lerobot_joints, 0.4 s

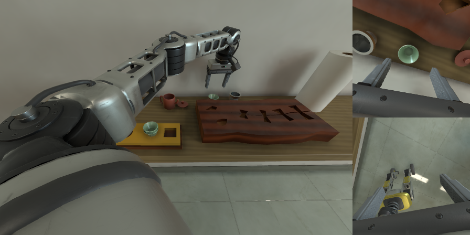R joints -12 139 47 97 143 -104 41, 328 -236 378, 0 0 -100, 0 -100 0, 110. L joints 96 31 -95 34 -92 89 -120, 615 387 108, 7 11 -99, -84 54 0, 78. Torso joints 481. Base. Head 50 41. Camera 94 64 402, 48 58 -66, 77 -64 0
{"right_j1.pos": -11.7, "right_j2.pos": 139.0, "right_j3.pos": 47.4, "right_j4.pos": 97.1, "right_j5.pos": 142.9, "right_j6.pos": -103.9, "right_j7.pos": 40.8, "right_grip.pos": 100, "left_j1.pos": 95.7, "left_j2.pos": 31.3, "left_j3.pos": -95.2, "left_j4.pos": 34.5, "left_j5.pos": -91.8, "left_j6.pos": 89.4, "left_j7.pos": -120.1, "left_grip.pos": 71, "t1.pos": 481.4, "forward.pos": 0.0, "left.pos": 0.0, "turn_left.pos": 0.0, "pan.pos": 50.3, "tilt.pos": 41.3}

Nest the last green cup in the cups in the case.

{"right_j1.pos": -11.7, "right_j2.pos": 138.9, "right_j3.pos": 47.4, "right_j4.pos": 97.1, "right_j5.pos": 142.9, "right_j6.pos": -103.9, "right_j7.pos": 40.7, "right_grip.pos": 100, "left_j1.pos": 92.3, "left_j2.pos": 27.4, "left_j3.pos": -95.1, "left_j4.pos": 27.2, "left_j5.pos": -92.0, "left_j6.pos": 85.5, "left_j7.pos": -125.5, "left_grip.pos": 71, "t1.pos": 481.4, "forward.pos": 0.0, "left.pos": 0.0, "turn_left.pos": 0.0, "pan.pos": 50.3, "tilt.pos": 41.2}
